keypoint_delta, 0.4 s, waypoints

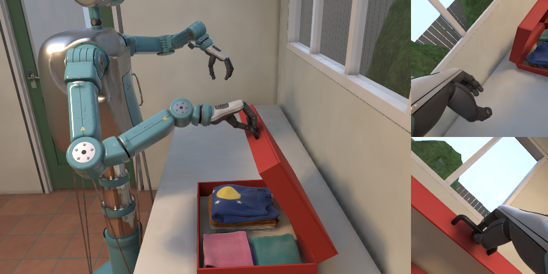R 127 365 943, 71 70 2, 70 -71 2, 0, tips 16 45 122, 22 51 126, 4 42 122. L 50 327 1490, 0 100 0, -97 0 25, 41, tips 15 -19 124, 21 -75 125, 4 -75 125. Base. Camera 749, -2 38 92, 100 5 0

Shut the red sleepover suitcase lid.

R471515498t504525487i497476488m501496498 L500499499504501500495501502t500500500i500500500m500500500 B500500500
